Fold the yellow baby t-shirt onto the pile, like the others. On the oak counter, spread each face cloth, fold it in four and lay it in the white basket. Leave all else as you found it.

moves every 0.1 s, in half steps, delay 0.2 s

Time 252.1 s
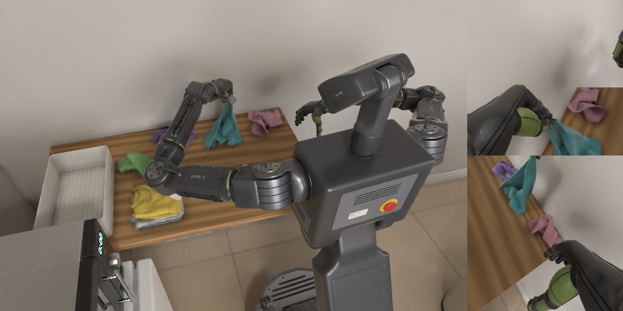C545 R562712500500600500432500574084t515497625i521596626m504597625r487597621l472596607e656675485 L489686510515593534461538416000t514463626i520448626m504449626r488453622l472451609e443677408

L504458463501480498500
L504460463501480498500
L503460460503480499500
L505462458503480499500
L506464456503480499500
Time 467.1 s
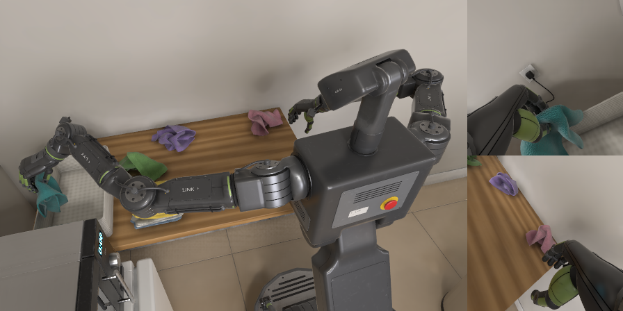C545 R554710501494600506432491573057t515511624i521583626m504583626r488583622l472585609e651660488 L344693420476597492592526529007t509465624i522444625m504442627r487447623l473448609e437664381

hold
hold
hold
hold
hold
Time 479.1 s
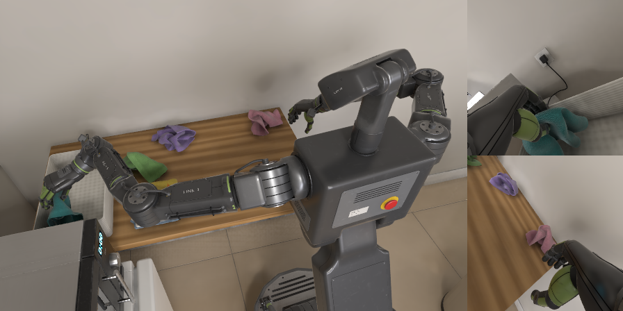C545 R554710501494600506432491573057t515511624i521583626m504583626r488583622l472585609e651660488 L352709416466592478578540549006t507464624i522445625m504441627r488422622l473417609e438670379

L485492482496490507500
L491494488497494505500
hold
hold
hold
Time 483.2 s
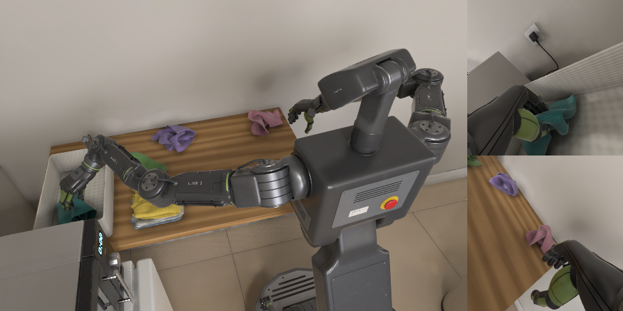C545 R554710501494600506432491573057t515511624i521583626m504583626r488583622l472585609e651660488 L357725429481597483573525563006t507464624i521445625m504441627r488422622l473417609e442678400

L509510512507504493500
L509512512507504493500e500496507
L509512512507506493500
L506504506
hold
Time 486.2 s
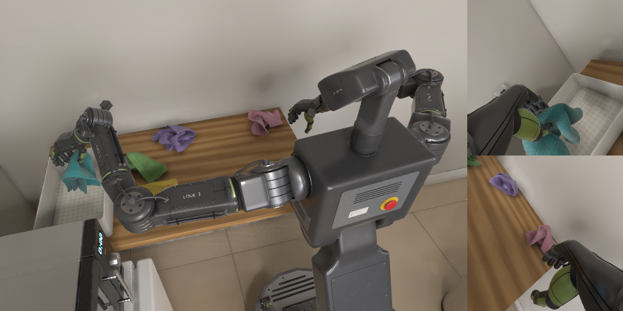C545 R554710501494600506432491573057t515511624i521583626m504583626r488583622l472585609e651661488 L370685438484599502597516483007t512465625i522444625m504442626r488422622l473417609e439657366

L550496529501530498500
L552494527501530498500
L553494528501530498500
L553496528500530500500
L553498528498530499500
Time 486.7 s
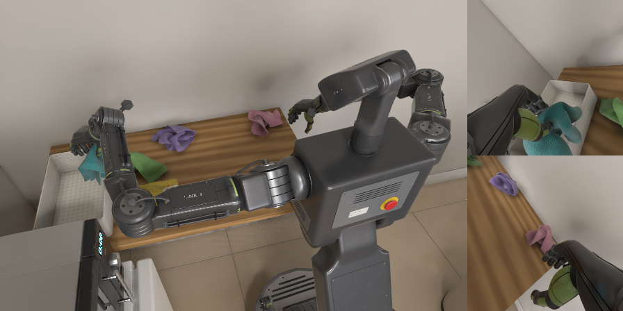C545 R554710501494600506432491573057t515511624i521583626m504583626r488583622l472585609e651661488 L384685446487599506589515457007t513465625i522443625m504443626r488422622l473417609e440653361

L553498528499530497500
L552496527501530498500
L551496524500528500500
L553500525500528500500
L556502527501528498500
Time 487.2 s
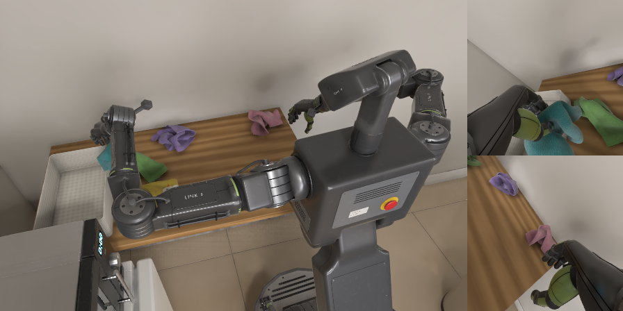C545 R554710501494600506432491573057t515511624i521583626m504583626r488583622l472585609e651661489 L398685454490599509573514433007t515465625i521443625m504443626r488422622l473417609e441652359

L557504526501526498500
L559504527500526500500
L560506528500528500500
L562508529500528500500
L562508529500526500500
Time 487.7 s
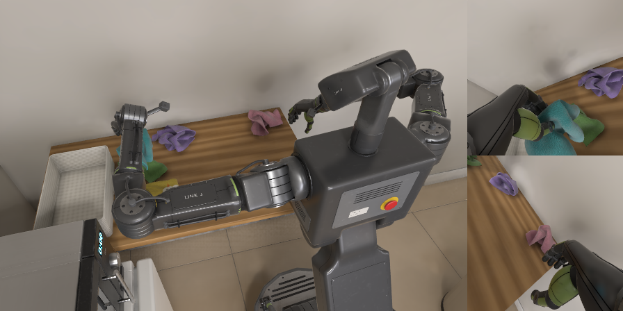C545 R554710501494600506432491573057t515511624i521583626m504583626r488583622l472585609e651661489 L412686462493599511554514417007t516465625i521443626m504444626r488422622l473417609e440653360

L564508530500528500500
L564510530500528500500
L565510528501526498500
L565512528501526498500
L567512529502528501500e495520532
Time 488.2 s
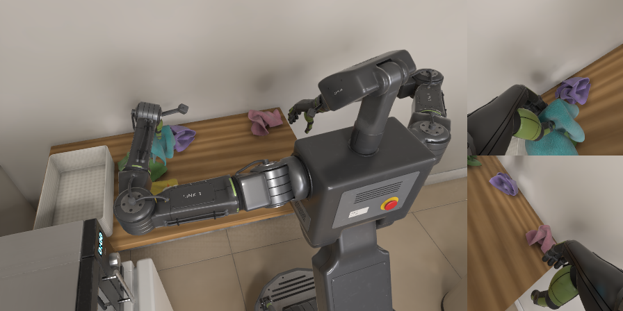C545 R554710501494600506432491573057t515511624i521583626m504583626r488583622l472585609e651661489 L428689469495599513532513406006t517465625i521443626m504444626r488422622l473417609e439658366

L565512528500528500500e496520530
L565510528500528500500
L565512528500528500500
L563512527500526500500
L564512525501524498500
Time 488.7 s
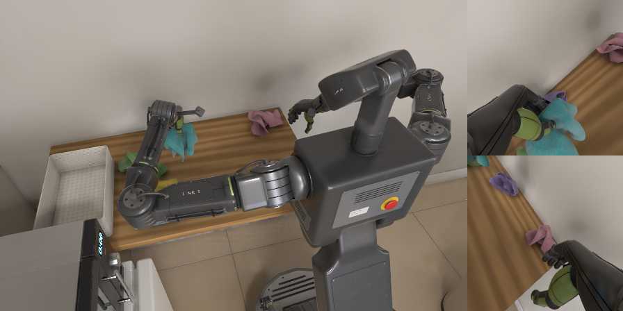C545 R554710501494600506432491573057t515511624i521583626m504583626r488583622l472585609e651661489 L447693479499599514505514401006t519465625i521442626m504445625r488422622l473417609e438664374

L566510526501522498500
L569508528502518501500
L574508529502514501500
L580508530503514499500
L582508531503514499500
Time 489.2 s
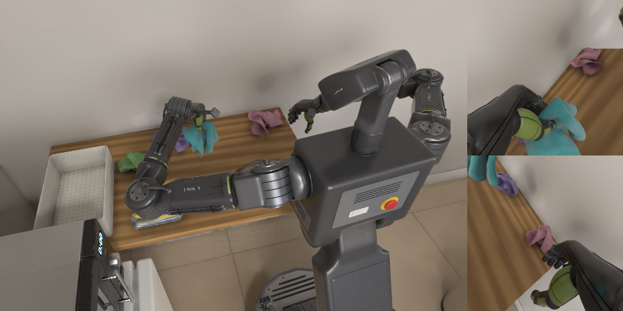C545 R554710501494600506432491573057t515511624i521583626m504583626r488583622l472585609e651661489 L465697487503599514483514402006t520464625i521442626m504445625r488422622l473417609e438671386

L581508533503514499500
L579508532501514498500
L575512527500514500500e519516556
L569512526502514501500
L561512523503514499500
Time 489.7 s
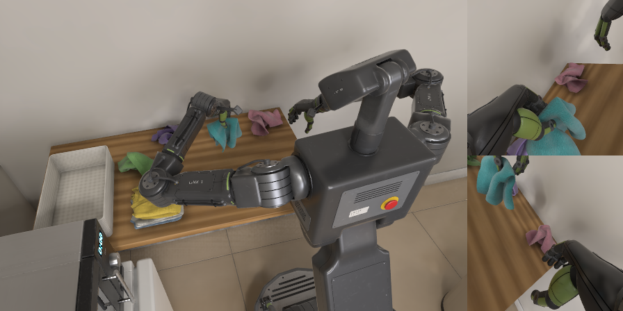C545 R554710501494600506432491573057t515511624i521583626m504583626r488583622l472585609e651661489 L485700495505599515472516405005t520464625i521442626m504445625r488422622l473417609e443679402

L551516517503514499500
L538520511503514499500
L525524506503512499500
L513538498504508498500
L506548490507504497500
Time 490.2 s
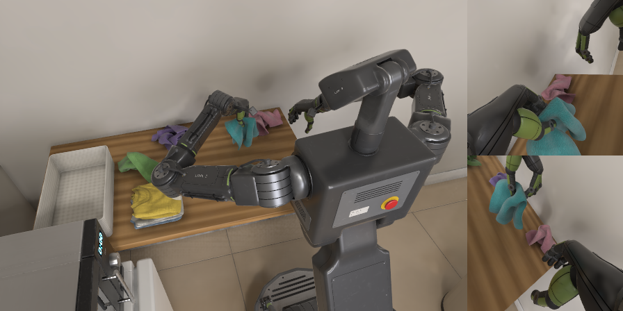C545 R554710501494600506432491573057t515511624i521583626m504583626r488583622l472585609e651660489 L501704502507599515459517410005t521464625i521442626m504446625r488422622l473417609e448684412

L502534489
hold
hold
hold
hold
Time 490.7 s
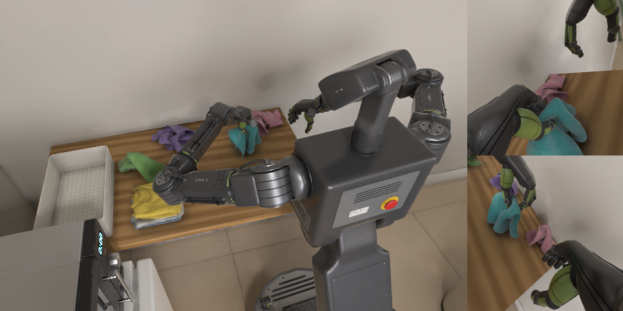C545 R554710501494600506432491573057t515511624i521583626m504583626r488583622l472585609e651660489 L504713501509598518455521413005t521464625i521442626m504446625r488422622l473417609e448688409

hold
L501500498
hold
hold
hold
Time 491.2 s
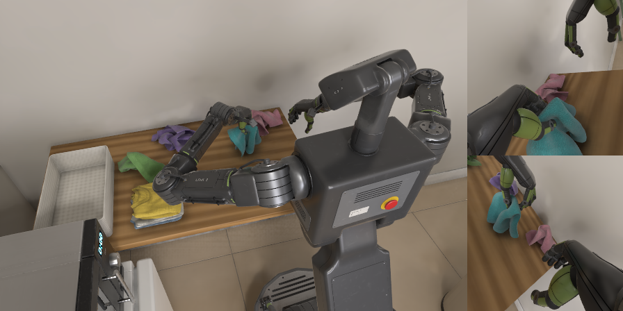C545 R554710501494600506432491573057t515511624i521583626m504583626r488583622l472585609e651661489 L504713501509598518455520413005t521464625i521442626m504446625r488422622l473417609e448688409

hold
hold
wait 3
L499498497
L496500488503500499500
L492502479504500498500
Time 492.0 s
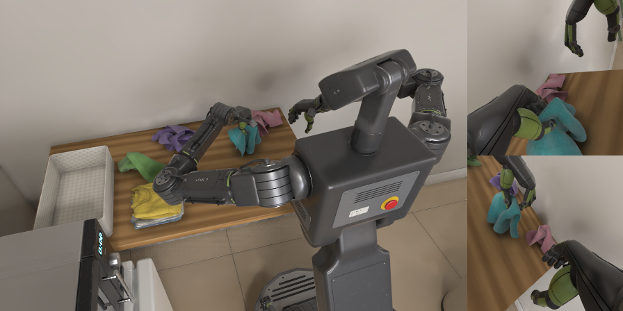C545 R554710501494600506432491573057t515511624i521583626m504583626r488583622l472585609e651661489 L504714501509598518455520413005t521464625i521442626m504446625r488422622l473417609e448688409

L491502476504502498500
L490502475
L490502478503500499500
L490504478504500498500
L491506476504500498500
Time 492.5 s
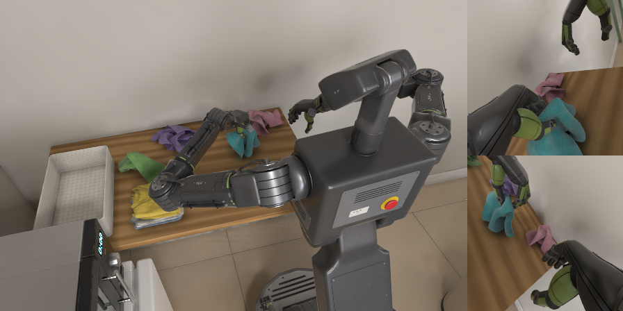C545 R554710501494600506432491573057t515511624i521583626m504583626r488583622l472585609e651661489 L501715497511597520455523414005t521464625i521442626m504446625r488422622l473417609e446687402

L491506476504500498500
L490504478
L490504478503500499500
L490506478504500498500
L491508476504500498500
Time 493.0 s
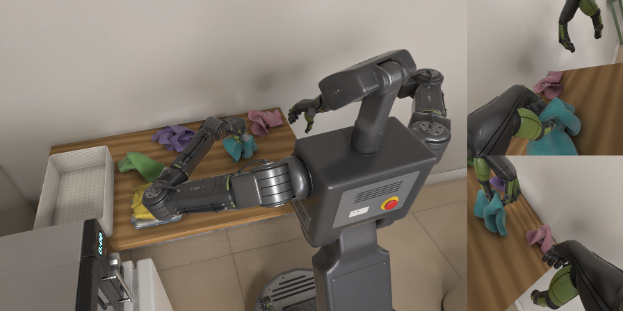C545 R554710501494600506432491573057t515511624i521583626m504583626r488583622l472585609e651661489 L498717491513596523456526414005t521464625i521442626m504446625r488422622l473417609e443686394

L491506476
L490506478503502499500
L492508479503502499500
L492508479504500500500
L493508477504500498500
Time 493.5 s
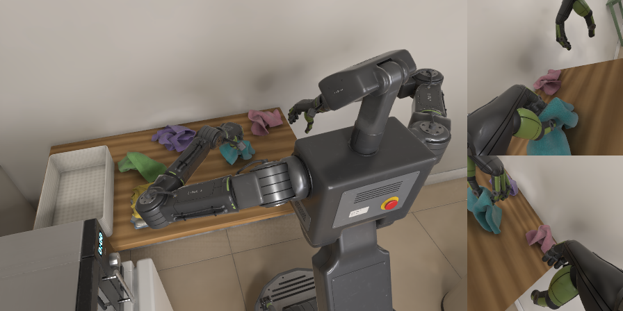C545 R554710501494600506432491573057t515511624i521583626m504583626r488583622l472585609e651661489 L495719485514595526456530415005t521464625i521442626m504446625r488422622l473417609e441683385

L490508478504500498500
L490508478
L492508479503500499500
L494508480504500498500
L492510479504500498500
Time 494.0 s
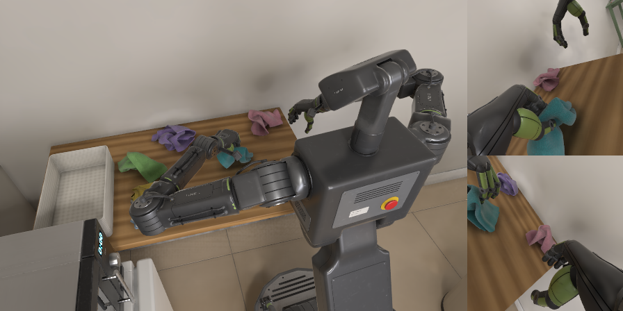C545 R554710501494600506432491573057t515511624i521583626m504583626r488583622l472585609e651661489 L492722480515594529457533416005t521464625i521441626m504445625r488422622l473417609e440678378

L492512479504500498500
L494512480504500498500
L494512480504502498500
L494512480506502499500
L492512479
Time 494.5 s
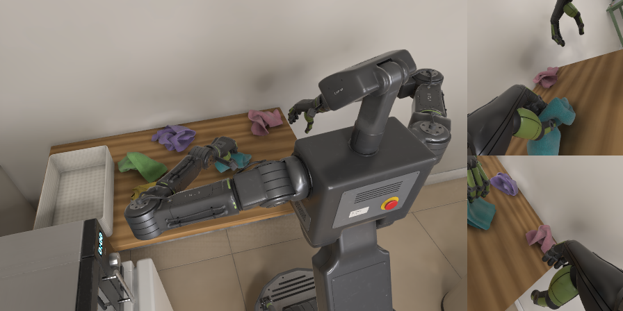C545 R554710501494600506432491573057t515511624i521583626m504583626r488583622l472585609e651661489 L489725474517593533458537417005t521463625i521441626m504445625r488422622l473417609e439673372

L494512480503500499500
L494512480504500498500
L494512480504500498500
L494510480504502498500
L494510480
